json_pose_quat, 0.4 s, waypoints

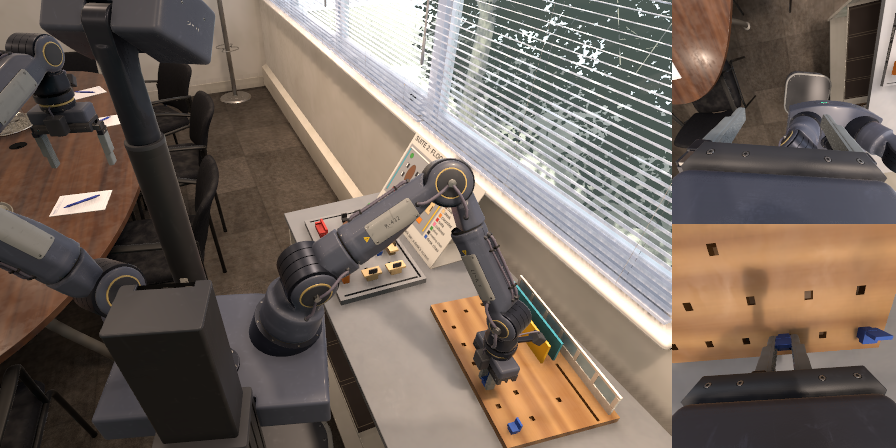R -35 -610 39, 0 0 -100, -99 -15 0, 20. L 276 270 514, 0 0 -100, 0 -100 0, 110. Base. Camera -568 -225 958, 79 -5 -62, -8 -100 -2
{"right": {"position": [-0.035, -0.610, 0.039], "rotation": [0.001, 0.758, -0.652, 0.000], "gripper": 0.020}, "left": {"position": [0.276, 0.270, 0.514], "rotation": [0.001, -1.000, 0.000, 0.001], "gripper": 0.110}, "base": [0.000, 0.000, 0.000]}

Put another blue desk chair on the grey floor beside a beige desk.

{"right": {"position": [-0.019, -0.602, 0.096], "rotation": [0.001, 0.761, -0.649, 0.000], "gripper": 0.000}, "left": {"position": [0.276, 0.269, 0.514]}}
